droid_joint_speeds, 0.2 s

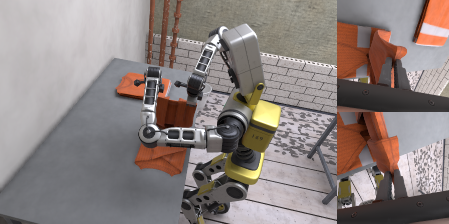R joints 138 0 -108 112 -52 89 80, 282 -32 1039, 11 -43 -89, 22 -87 45, 7. L joints 80 25 -59 96 87 -92 -98, 466 15 1038, 12 -43 -90, 22 -87 44, 7. Torso joints 378. Base. Camera 27 940 1778, 28 -72 -63, -90 -43 10

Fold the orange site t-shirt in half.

[-0.16, -0.18, -0.04, -0.05, -0.07, -0.36, 0.13, 0.94, -0.12, 0.21, -0.09, 0.17, -0.03, -0.08, -0.05, 0.95, -0.001, 0.000, 0.000, 0.00]
